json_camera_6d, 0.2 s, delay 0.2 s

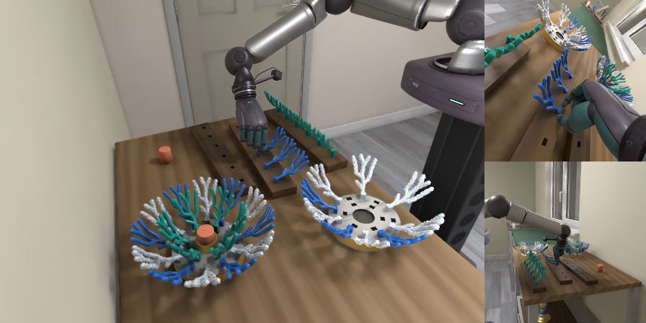R 41 -38 854, 1 83 55, 30 52 -80, 8, tips 15 30 124, 15 63 126, 7 43 74, -10 41 66, -21 39 59. Base. Camera 508, -6 -82 -57
{"arm": {"position": [0.041, -0.038, 0.854], "rotation": [0.953, -0.174, 0.250, 0.304, 0.523, -0.796], "gripper": 0.008, "thumb": [0.015, 0.030, 0.124], "index": [0.015, 0.063, 0.126], "middle": [0.007, 0.043, 0.074], "ring": [-0.010, 0.041, 0.066], "little": [-0.021, 0.039, 0.059]}, "base": [0.000, 0.000, 0.000]}

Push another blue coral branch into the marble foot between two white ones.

{"arm": {"position": [0.043, -0.029, 0.861], "rotation": [0.953, -0.174, 0.250, 0.304, 0.523, -0.796], "gripper": 0.000, "thumb": [0.015, 0.034, 0.124], "index": [0.017, 0.054, 0.126], "middle": [0.007, 0.043, 0.074], "ring": [-0.010, 0.041, 0.066], "little": [-0.021, 0.039, 0.058]}, "base": [0.000, 0.000, 0.000]}
